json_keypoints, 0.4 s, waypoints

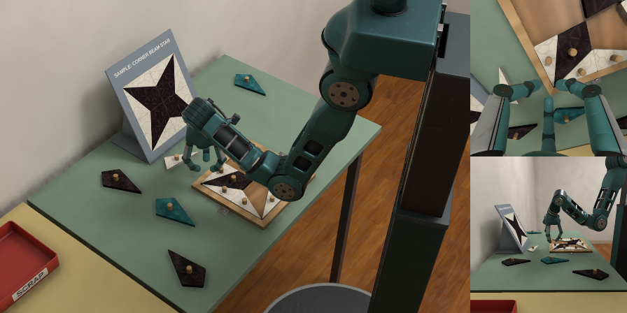R 429 -79 66, -1 0 -100, -26 97 0, 30, tips 0 -24 152, 20 11 152, -20 11 152. Base. Camera -24 1076 1290, 22 -68 -69, -95 -30 0
{"arm": {"points": [430.6, -79.4, 186.5, 436.0, -103.2, 66.4, 423.0, -55.4, 66.5], "thumb": [0.0, -23.7, 152.1], "index": [19.8, 11.5, 151.9], "middle": [-19.7, 11.4, 151.8]}, "base": [0.0, 0.0, 0.000]}

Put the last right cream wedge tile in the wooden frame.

{"arm": {"points": [524.2, -124.1, 173.9, 522.7, -149.5, 53.9, 524.9, -98.6, 53.9], "thumb": [0.0, -23.4, 151.7], "index": [20.6, 11.7, 152.1], "middle": [-20.4, 12.3, 152.0]}, "base": [-0.1, 0.0, 0.000]}
